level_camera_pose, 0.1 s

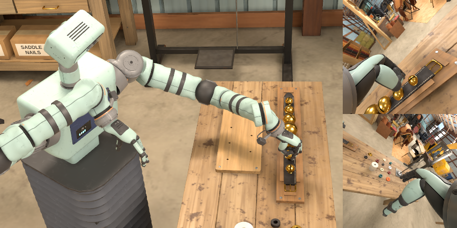R -213 945 1045, 0 100 0, 79 0 -61, 81, tips 13 -10 103, 18 89 104, 3 90 105. L 270 1236 1287, 0 100 0, -99 0 16, 0, tips 20 -40 69, 14 -44 105, 5 -36 66. Base. Camera 2123, -7 61 79, 99 11 0
R447736511500600500579500439081t500500500i500500500m500500500 L568809572500600500401500516000t500500500i500500500m500500500 B500500500

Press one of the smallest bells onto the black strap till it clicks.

L568810572t497503498i500505499m501500496
